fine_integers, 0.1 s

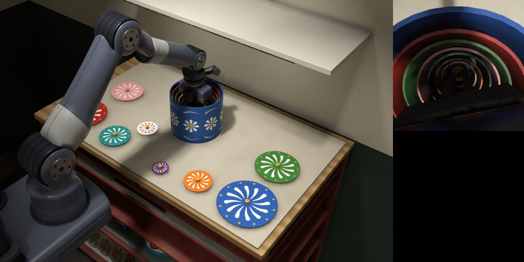R 627 -37 79, 10 -1 -100, -7 -100 0, 18. Base. Camera -368 -825 1038, 60 48 -64, 62 -78 0
62726,-3736,7886,31280,-1041,1545,1832,0,0,0

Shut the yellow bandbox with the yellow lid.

62749,-3766,7903,31277,-1041,1528,732,0,4,-1
